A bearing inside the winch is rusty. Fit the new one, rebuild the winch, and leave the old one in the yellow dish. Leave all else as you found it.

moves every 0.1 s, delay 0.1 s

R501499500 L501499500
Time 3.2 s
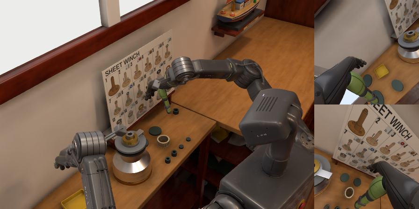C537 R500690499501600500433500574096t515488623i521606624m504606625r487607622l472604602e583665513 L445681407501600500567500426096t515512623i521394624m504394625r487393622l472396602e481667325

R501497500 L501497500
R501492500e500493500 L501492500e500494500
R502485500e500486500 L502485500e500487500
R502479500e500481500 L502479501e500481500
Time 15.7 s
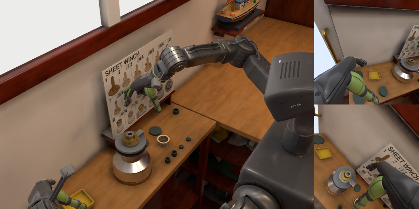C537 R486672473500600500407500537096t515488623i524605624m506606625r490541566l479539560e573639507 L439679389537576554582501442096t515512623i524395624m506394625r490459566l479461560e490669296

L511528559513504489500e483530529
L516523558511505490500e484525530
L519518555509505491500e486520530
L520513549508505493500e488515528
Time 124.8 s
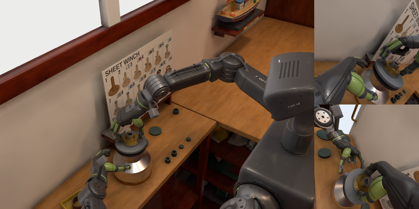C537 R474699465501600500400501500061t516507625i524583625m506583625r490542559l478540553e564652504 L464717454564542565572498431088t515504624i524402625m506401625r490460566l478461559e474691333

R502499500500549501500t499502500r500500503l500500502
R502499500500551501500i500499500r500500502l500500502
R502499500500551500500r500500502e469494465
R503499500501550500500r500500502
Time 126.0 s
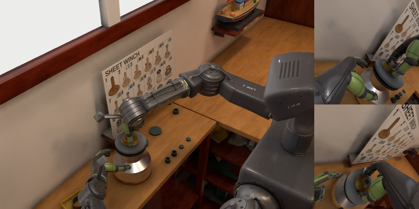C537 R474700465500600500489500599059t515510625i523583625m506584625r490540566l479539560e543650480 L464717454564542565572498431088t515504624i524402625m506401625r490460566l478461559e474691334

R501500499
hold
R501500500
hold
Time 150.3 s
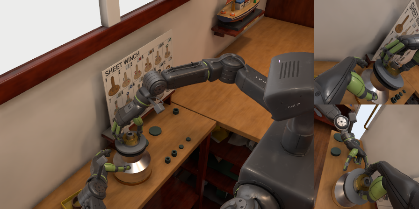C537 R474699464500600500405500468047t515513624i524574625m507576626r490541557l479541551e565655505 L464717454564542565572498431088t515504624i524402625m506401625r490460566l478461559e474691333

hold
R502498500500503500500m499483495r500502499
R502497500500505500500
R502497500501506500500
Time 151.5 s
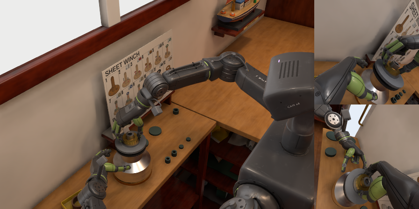C537 R474699464500600500402500481045t516514624i523575625m506573625r490543556l478542551e565653505 L464717454564542565572498431088t515504624i524402625m506401625r490460566l478461559e474691333

R501498500500510500500
R501497499500510500500i499485497m500487496
R501497499500511500500
R501497500500511501500
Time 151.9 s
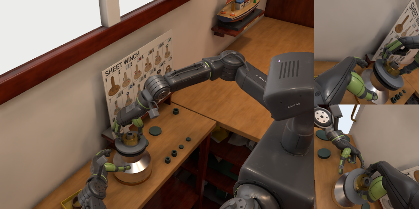C537 R474699465500600500400500496045t516514624i524574625m506573625r490543556l478542551e565652505 L464717454564542565572498431088t515504624i524402625m506401625r490460566l478461559e474691333

R501497499500510501500
R501497499501510500500
R501497499501510500500
R501497499500511501500
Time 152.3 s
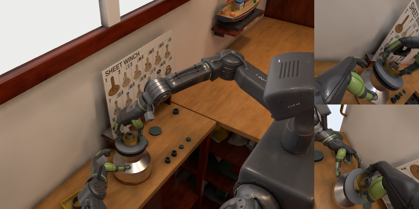C537 R474699465500600500401500511045t516514624i524575626m506573625r490543556l478542551e564650504 L464717454564542565572498431088t515504624i524402625m506401625r490460566l478461559e474691333

R501497499500511501500
R501497499500510500500
R500497499500510500500
R500497499500510501500
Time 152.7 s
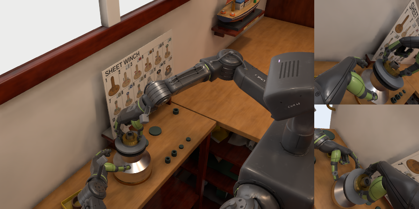C537 R474700465500600500404500527045t516514624i524574626m506573625r490543556l478542551e562649502 L464717454564542565572498431088t515504624i524402625m506401625r490460566l478461559e474691333

R501497499500510501500
R501497500500510500500
R500497499500511500500
R500497499501511501500
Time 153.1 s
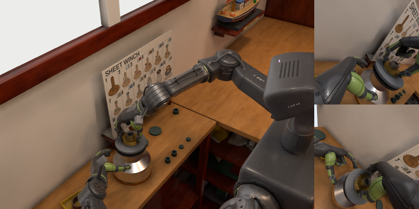C537 R474700465500600500409501541045t515514624i524574626m506573625r490543556l478542551e560648500 L464717454564542565572498431088t515504624i524402625m506401625r490460566l478461559e474691333

R500497499501510501500
R500497499500510500500
R500497500500510500500
R500497500500511501500
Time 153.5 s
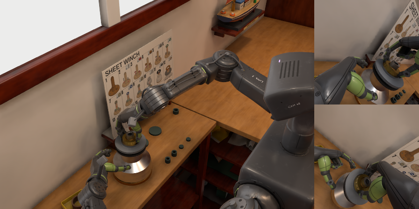C537 R474700465501600500416501555045t515514624i524574626m506573625r490543556l478542551e557648498 L464717454564542565572498431088t515504624i524402625m506401625r490460566l478461559e474691333

R501497499500511501500
R500497499500510500500e493495492
R500497499500510500500
R500497499501510501500
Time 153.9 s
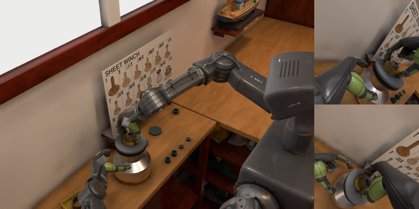C537 R474700465501600500426501567045t515514624i524574626m506573626r490543556l478542551e555647495 L464717454564542565572498431088t515504624i524402625m506401625r490460566l478461559e474691333

R501497499501511501500t507531493i498485496
R500497499500511501500
R500497499500510500500
R500497499500510500500
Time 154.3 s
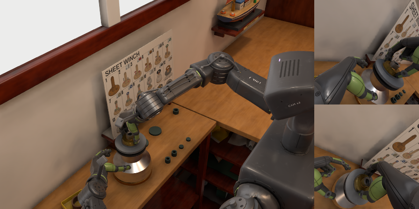C537 R474700465500600500438500578045t515514624i523574625m506573626r490543556l478542551e552646492 L464717454564542565572498431088t515504624i524402625m506401625r490460566l478461559e474691334

R500497499500510501500
R500497499500510501500
R500497499500510501500
R500497499500511500500
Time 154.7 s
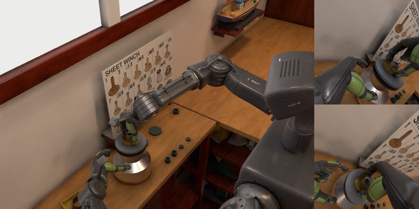C537 R474700465500600500451500587045t516514624i523575625m506573626r490543556l478542551e550647489 L464717454564542565572498431088t515504624i524402625m506401625r490460566l478461559e474691333

R500497499501511500500
R500497499501510501500
R500497499500510501500e495497491
R500497499500510501500
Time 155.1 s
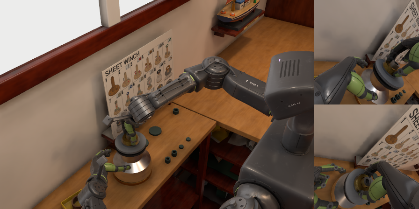C537 R475700465500600500465500594045t516514624i523575625m506574626r490543556l478542551e547647486 L464717454564542565572498431088t515504624i524402625m506401625r490460566l478461559e474691333

R500497499500510500500
R500497499500511500500
R500498499501511501500
R501498499501510501500
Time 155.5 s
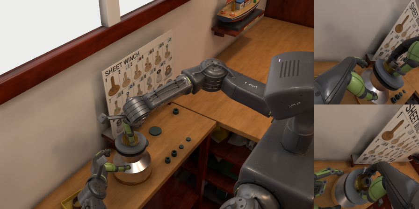C537 R475700465500600499480501598045t516514624i523575625m506574626r490543556l478542551e545647482 L464717454564542565572498431088t515504624i524402625m506401625r490460566l478461559e474691333

R501498499500510500500
R500498499500510500500
hold
hold
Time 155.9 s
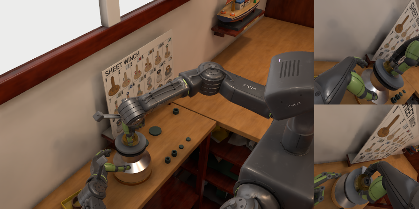C537 R475700465500600500494500600045t516514624i523575625m506574626r490543556l478542551e542648479 L464717454564542565572498431088t515504624i524402625m506401625r490460566l478461559e474691333

hold
R500497499500490500500t505530493
R500497499500479500500
R499497500500467501500e516493524
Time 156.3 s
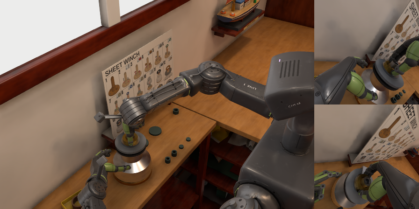C537 R475700465501600500484500599045t516514624i523575625m506574626r490543556l478542551e543648480 L464717454564542565572498431088t515504624i524402625m506401625r490460566l478461559e474691334

R498497500500458500500
R498497500500454500500
R499497499500454500500
R499497499499459501500e523503525
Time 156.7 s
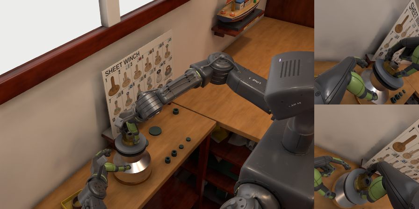C537 R474700465501600500430501572045t517514624i523575625m506574626r490543556l478542551e552646492 L464717454564542565572498431088t515504624i524402625m506401625r490460566l478461559e474691334

R499497499499467501500
R499497499500480501500t503530493m500487496
hold
hold
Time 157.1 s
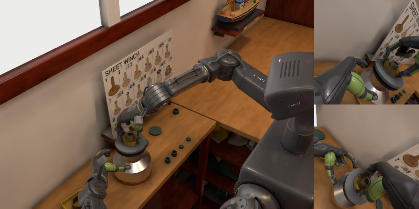C537 R474700465500600500408500539045t518514624i523575625m506573625r490543556l478542551e560648500 L464717454564542565572498431088t515504624i524402625m506401625r490460566l478461559e474691333

hold
R501497498500498500500t501516498i499492499m500494498
R502497498500497500500t501500500i500501500m500499500
R502497498500497501500t500498500i500502500m500502500
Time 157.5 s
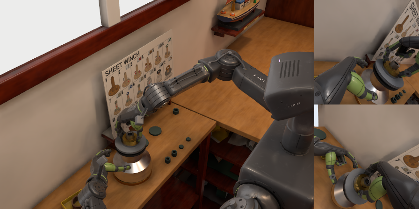C537 R474700465501600500407501538046t517513624i523575625m506574626r490543556l478542551e560648500 L464717454564542565572498431088t515504624i524402625m506401625r490460566l478461559e474691333

R502497498500497501500t500496500i500504500m500504500
R502498499500497500500t500492500i500510500m500512500r500499502l500499501
R502499500500497500500t499485500i500518500m500522499r500496503l500500503
R501500501500497500500t498489500i500514500m501518499r500499505l500499503
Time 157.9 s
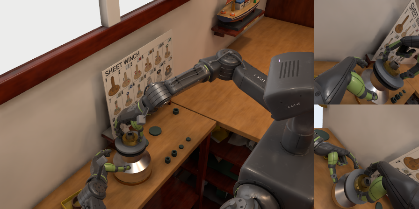C537 R474699464500600500406500534062t517507625i523584626m506583626r490542557l478541552e561648501 L464717454564542565572498431088t515504624i524402625m506401625r490460566l478461559e474691333

R501500501500497500500t498495500m501508499r500499504l501498505
R502499501500497500500m500499500r500501505l501498504
R502499501500497500500m500498500r500499505l500500503
R502502500t500501500l500500502
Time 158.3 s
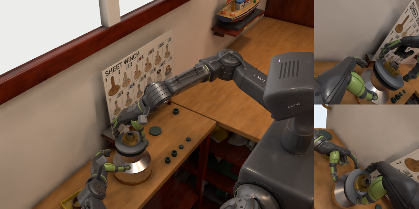C537 R474699464500600500404500529081t515498625i523595626m506595625r490541563l479539557e561649502 L464717454564542565572498431088t515504624i524402625m506401625r490460566l478461559e474691333

R501504500r500500502l500500502
R501504500500503500500r500500501
R501503500500508500500
R502501500500519500500
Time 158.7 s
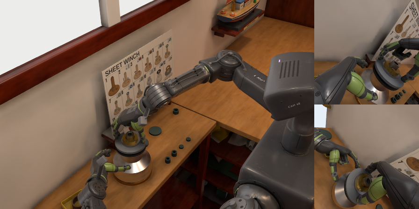C537 R474701464500600500405500532080t515499625i523595626m506595625r490540566l478539559e561650502 L464717454564542565572498431088t515504624i524402625m506401625r490460566l478461559e474691333

R502499500500529500500e484493484
R502498499500536501500
R502498500501540501500
R502499500501541500500e475499470
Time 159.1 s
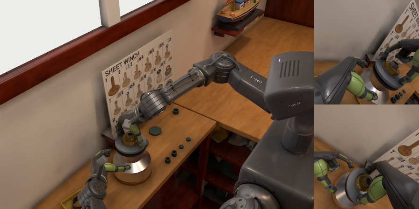C537 R474701464500600500429500571080t515499625i523595626m507595625r490540566l478539559e555648495 L464717454564542565572498431088t515504624i524402625m506401625r490460566l478461559e474691333

R502500499500540500500
R502499499500536501500
R502499500501530500500
R502499500501523500500e488502479
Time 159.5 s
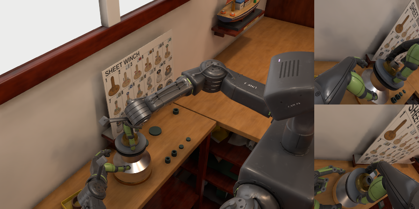C537 R474701464500600500480500598080t515499625i523595626m507595625r490540566l478539559e545649483 L464717454564542565572498431088t515504624i524402625m506401625r490460566l478461559e474691334

R502500500500516500500
R502499500500510500500
R502499500500505500500
R501498500500499500500
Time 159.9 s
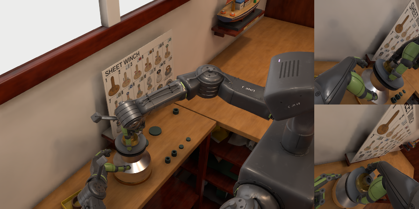C537 R474702464500600500502500600080t515499625i523595626m507595625r490540566l478539559e541649477 L464717454564542565572498431088t515504624i524402625m506401625r490460566l478461559e474691334

R501496500500495500500
R502494500500494500500
R502494500500495500500
R501495501
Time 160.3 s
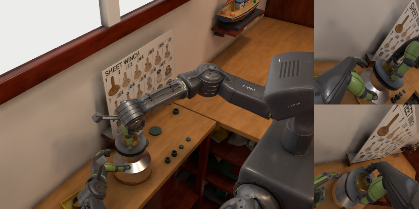C537 R474700464501600500496500600080t515499625i523595626m506595625r490540566l478539559e542649478 L464717454564542565572498431088t515504624i524402625m506401625r490460566l478461559e474691334

hold
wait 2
R502500501t500504500i501496500m500495500
R502500502
R501499502500499501500t500504500i500496500m500495500
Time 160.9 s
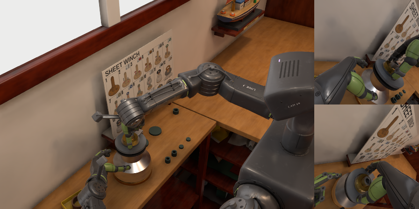C537 R474700465500600500494500600078t515500625i523594626m506594625r490540566l478539559e542648478 L464717454564542565572498431088t515504624i524402625m506401625r490460566l478461559e474691334

R501499501t500504500i500496500m500495500
Rt500504500i500496500m500495500
Rt500504500i500496500m500495500
R502499500499499500500t500504500i500496500m500495500
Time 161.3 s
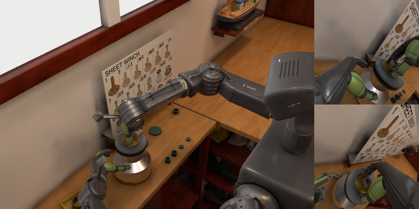C537 R474700465500600500493500600067t515506625i524588626m506587625r490540566l478539559e542648479 L464717454564542565572498431088t515504624i524402625m506401625r490460566l478461559e474691334

Rt500504500i500496500m500495500
Rt500504500i500495500m500495500
Rt500504500i500495500m500495500
Rt500504500i500495500m500495500
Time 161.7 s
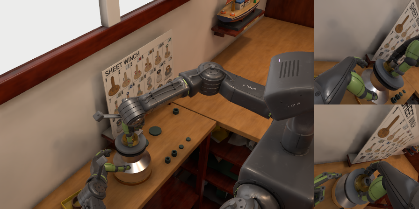C537 R474700465500600500493500600056t515510625i524583626m506580625r490540566l478539559e543648479 L464717454564542565572498431088t515504624i524402625m506401625r490460566l478461559e474691334

R501499500501499500500t500504500i500495500m500495500
Rt500499500i500495500m500498500
Ri500495500m500501500
Rt500505499i500498499m500497499
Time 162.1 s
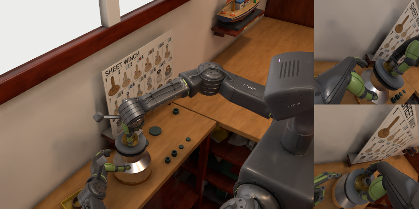C537 R474700465500600500492500600050t515511625i524576626m506577625r490540566l478539559e542648479 L464717454564542565572498431088t515504624i524402625m506401625r490460566l478461559e474691334

Rt501517498i499493499m500492498r500500498l501500498
Rt502527495i499488497m500487496r500500497
Rt502529494i498485497m500486496r500500497l501501497
Rt502530494i498484497m499485496r500500497
Rr500500497l500500498
R501498500499498500500r500500497l500500498
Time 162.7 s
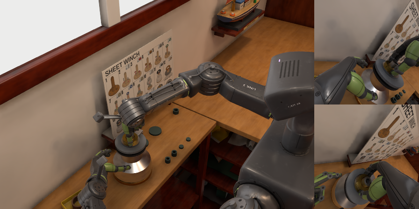C537 R474700465500600500492500600046t515514624i524575625m506575625r490540562l479540556e542648479 L464717454564542565572498431088t515504624i524402625m506401625r490460566l478461559e474691334

R502498500500493500500t503530493r500500497l500500498
R502498500500489500500
R501498500500487500500t502529493r500501497l500501498
R501498500500486500500
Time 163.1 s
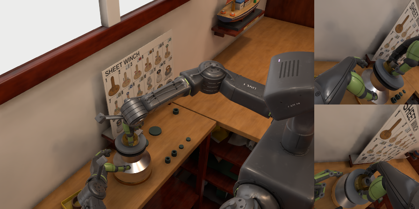C537 R474700465500600500482500598045t516515625i523575625m505575625r490540559l479540554e544648481 L464717454564542565572498431088t515504624i524402625m506401625r490460566l478461559e474691334

R501498500500486500500
R501498500500486500500r500501499l500501498e507496509
R501498500499486500500
R501498500499487500500
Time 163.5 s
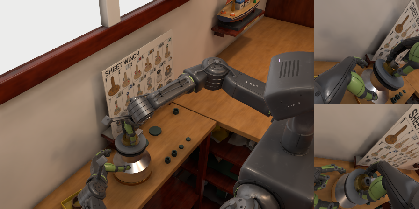C537 R474700465500600500462500592045t515514624i523575625m505575625r490541557l478541552e547647486 L464717454564542565572498431088t515504624i524402625m506401625r490460566l478461559e474691334

R501498501500487500500r499502499
R501498500500486500500
R501498500500486500500
R501498500499487500500
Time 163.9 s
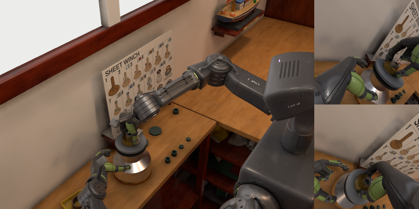C537 R474700465501600500443500582045t515514624i523575625m505574625r490543556l478542551e550647490 L464717454564542565572498431088t515504624i524402625m506401625r490460566l478461559e474691333

R500498501499487500500
R500498501500486501500t500530493m501486496
R501498500500486501500e508497508
R501498500500487500500
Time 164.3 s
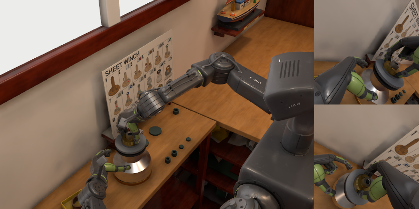C537 R474700465500600500427500569046t515514624i523574625m505574625r490543556l478542551e554647494 L464717454564542565572498431088t515504624i524402625m506401625r490460566l478461559e474691333

R501498501500487499500
R501498501499486500500
R501498501499486500500
R501498501500487500500
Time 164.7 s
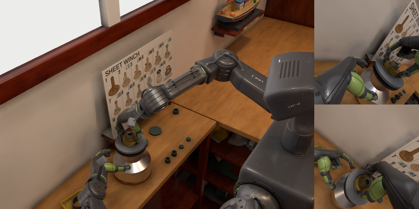C537 R474700464500600500415500552046t514514624i523574625m506574625r490543556l478542551e558647498 L464717454564542565572498431088t515504624i524402625m506401625r490460566l478461559e474691333

R501498501500487500500
R501498501499486500500
R501498501499486500500t503531493i499486497
R501498501500487500500
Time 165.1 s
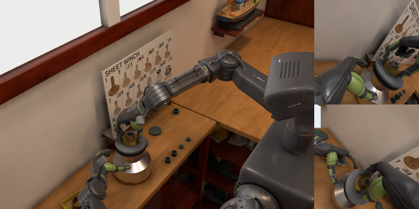C537 R474699464500600500406500533046t514514624i523574625m506574625r490543556l478542551e561649501 L464717454564542565572498431088t515504624i524402625m506401625r490460566l478461559e474691334

R501498501500487499500
R500498500500486499500
R501498500500486500500
R501498501499487500500
